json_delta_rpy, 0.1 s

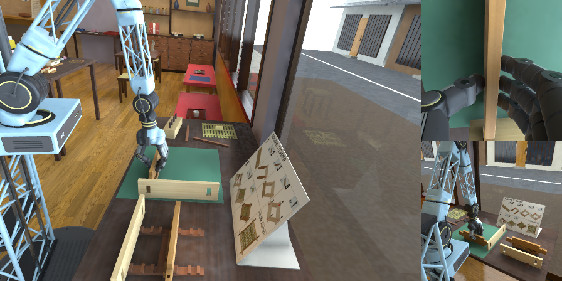R 490 6 68, 10 -1 -99, 98 -19 10, 13, tips 0 -21 176, 30 15 179, 0 16 179, -30 16 178. Camera 479 -937 663, 23 86 -45, 97 -21 9

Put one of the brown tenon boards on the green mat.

{"arm": {"position": {"x": -0.1, "y": 0.0, "z": 1.8}, "grip": 0.18, "thumb": {"thumb_x": 0.0, "thumb_y": -4.3, "thumb_z": -0.1}, "index": {"index_x": 0.0, "index_y": 6.2, "index_z": -0.9}, "middle": {"middle_x": 0.0, "middle_y": 5.3, "middle_z": -1.0}, "ring": {"ring_x": 0.0, "ring_y": 4.2, "ring_z": 0.0}}}
